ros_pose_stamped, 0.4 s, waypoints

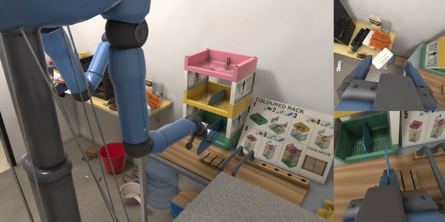R 563 -213 916, 70 2 -72, 3 -100 0, 7. L 592 361 1172, 64 9 -77, 14 -99 0, 94. Base. Camera -413 -775 1624, 68 58 -45, 65 -76 0
right_pose: {position: {x: 0.5628, y: -0.2132, z: 0.9157}, orientation: {x: -0.927, y: -0.013, z: -0.376, w: 0.005}}
right_gripper: {position: 0.0072}
left_pose: {position: {x: 0.5917, y: 0.3614, z: 1.1716}, orientation: {x: -0.937, y: -0.066, z: -0.342, w: 0.022}}
left_gripper: {position: 0.0940}
base: {forward: 0.0000, left: 0.0000, turn_left: 0.000}

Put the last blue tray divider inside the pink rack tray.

right_pose: {position: {x: 0.5631, y: -0.2131, z: 1.0616}, orientation: {x: -0.927, y: -0.013, z: -0.376, w: 0.005}}
right_gripper: {position: 0.0000}
left_pose: {position: {x: 0.5919, y: 0.3614, z: 1.1715}, orientation: {x: -0.937, y: -0.066, z: -0.342, w: 0.022}}
base: {forward: -0.0001, left: -0.0001, turn_left: 0.000}
